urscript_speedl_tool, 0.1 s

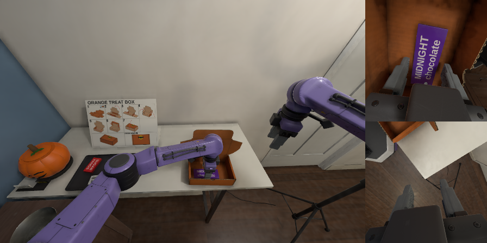R 361 377 330, -1 100 0, 37 0 93, 50. L 121 606 326, 0 100 0, -2 0 -100, 60. Base. Camera 647, 0 64 76, 100 0 0

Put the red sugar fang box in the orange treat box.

speedl(in_tool([0.000, 0.000, 0.000, 0.00, 0.00, 0.00]), a=5) # right
rq_move(120) # right
speedl(in_tool([-0.183, 0.018, -0.188, 0.03, -0.07, -0.27]), a=5) # left
rq_move(92) # left
set_base([0.000, 0.000, 0.00])
